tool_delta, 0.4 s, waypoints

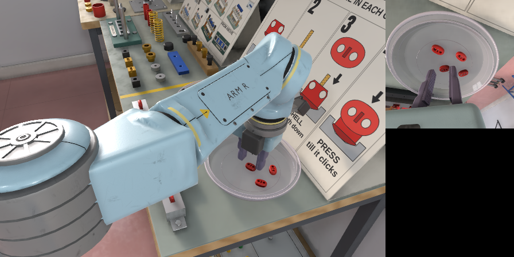R 112 418 382, 0 100 0, 75 0 -66, 28. Base. Camera 445, -1 66 75, 100 2 0

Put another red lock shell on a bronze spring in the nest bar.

R500500511500500500500 B500500500
